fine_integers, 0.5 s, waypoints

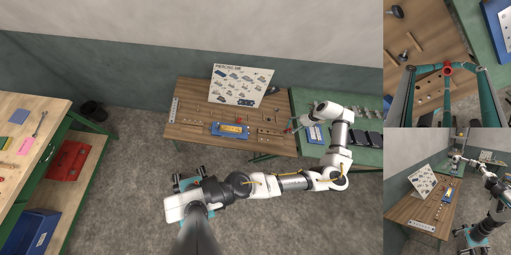R 274 -801 58, 0 0 -100, -99 -11 0, 24, tips 0 -18 199, 16 9 200, -17 10 199. Base. Camera 133 -29 938, 36 -9 -93, -26 -97 -1
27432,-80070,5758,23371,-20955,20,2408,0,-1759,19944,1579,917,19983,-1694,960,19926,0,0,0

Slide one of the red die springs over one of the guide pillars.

29258,-72715,14240,23371,-20963,7,873,0,-1108,19744,629,365,19632,-843,461,19626,1,-14,-2
